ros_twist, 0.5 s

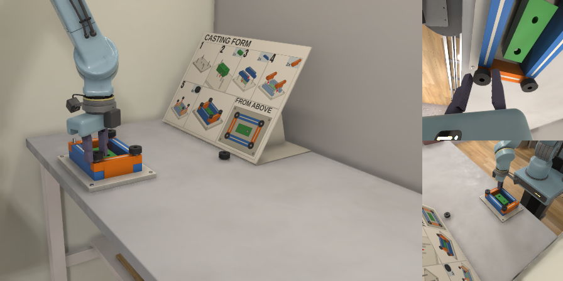R 420 2 71, 0 0 -100, 88 48 0, 36. Camera 87 -837 390, 57 76 -31, 81 -59 4

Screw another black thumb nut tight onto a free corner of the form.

twist: {linear: {x: -0.032, y: 0.016, z: 0.000}, angular: {x: 0.00, y: 0.00, z: 2.25}}
gripper: {position: 0.036}
